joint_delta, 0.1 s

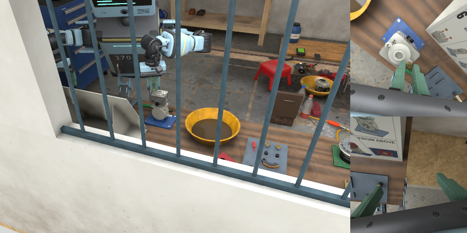R joints 140 54 -88 104 -76 103 -127, 496 -284 167, -1 -1 -100, 0 -100 1, 110. L joints 138 30 -86 83 101 -102 -115, 570 164 181, 0 -1 -100, 17 -99 1, 15. Torso joints 305. Base. Camera 1686 266 846, -80 0 -60, 0 100 -1

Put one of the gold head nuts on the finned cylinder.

L498500497502499504626509
